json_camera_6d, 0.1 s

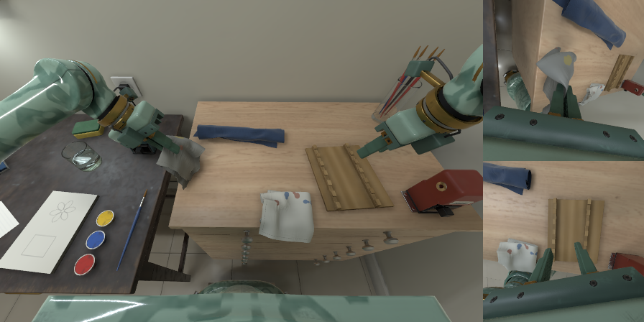R 284 -25 386, -10 36 93, 94 -27 20, 40. L -171 -29 448, 55 48 68, 83 -31 -45, 3. Base. Head 0 55. Camera 1281, 0 -57 -82
{"right": {"position": [0.284, -0.025, 0.386], "rotation": [-0.321, -0.893, 0.314, 0.942, -0.268, 0.201], "gripper": 0.040}, "left": {"position": [-0.171, -0.029, 0.448], "rotation": [0.004, -0.821, 0.570, 0.835, -0.311, -0.454], "gripper": 0.003}, "base": [0.000, 0.000, 0.000], "head": [0.001, 0.958]}

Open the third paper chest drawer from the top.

{"right": {"position": [0.284, -0.026, 0.386], "rotation": [-0.321, -0.893, 0.314, 0.942, -0.268, 0.202], "gripper": 0.040}, "left": {"position": [-0.163, -0.037, 0.432], "rotation": [0.005, -0.821, 0.571, 0.896, -0.250, -0.368], "gripper": 0.004}, "base": [0.000, 0.000, 0.000], "head": [0.001, 0.958]}
